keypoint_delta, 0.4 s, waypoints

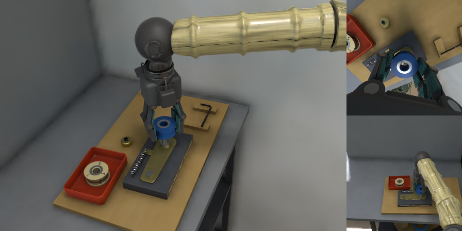R -48 554 629, 0 100 0, 93 0 38, 56. Camera 660, -3 64 77, 100 5 0

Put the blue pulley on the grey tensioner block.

R501505500504500502494500498
